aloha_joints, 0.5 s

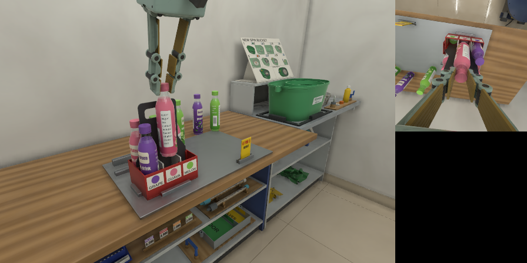R joints 71 14 112 27 50 -88, 351 -577 314, 36 0 -93, 0 100 0, 29. Torso joints 21. Camera -124 -317 383, 74 -57 -35, -62 -79 -3
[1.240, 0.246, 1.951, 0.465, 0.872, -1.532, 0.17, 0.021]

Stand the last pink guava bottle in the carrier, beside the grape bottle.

[1.231, 0.285, 2.002, 0.504, 0.789, -1.580, 0.13, 0.021]
